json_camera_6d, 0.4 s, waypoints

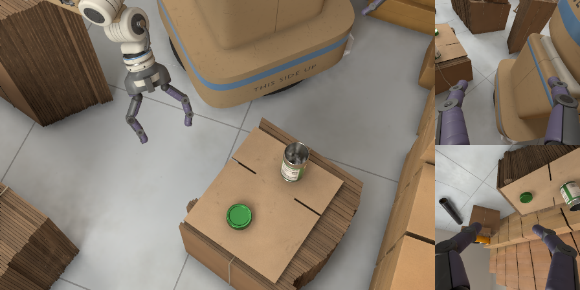R -110 -35 1254, 28 84 47, 93 -36 9, 83, tips 0 -50 146, 0 49 147. L 320 -376 1357, -82 30 49, -30 -95 9, 126, tips 0 75 146, 0 -74 147. Camera 1619, -2 -41 -91
{"right": {"position": [-0.110, -0.035, 1.254], "rotation": [-0.242, -0.412, 0.878, 0.929, -0.359, 0.087], "gripper": 0.083, "thumb": [0.000, -0.050, 0.146], "index": [0.000, 0.049, 0.147]}, "left": {"position": [0.320, -0.376, 1.357], "rotation": [-0.493, 0.076, -0.867, -0.301, -0.949, 0.088], "gripper": 0.126, "thumb": [0.000, 0.075, 0.146], "index": [0.000, -0.074, 0.147]}}

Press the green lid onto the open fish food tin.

{"right": {"position": [-0.087, -0.045, 1.246], "rotation": [-0.293, -0.363, 0.884, 0.896, -0.427, 0.121], "gripper": 0.083, "thumb": [0.000, -0.050, 0.146], "index": [0.000, 0.049, 0.147]}, "left": {"position": [0.320, -0.376, 1.357], "rotation": [-0.493, 0.076, -0.867, -0.301, -0.949, 0.088], "gripper": 0.126, "thumb": [0.000, 0.075, 0.146], "index": [0.000, -0.074, 0.147]}}
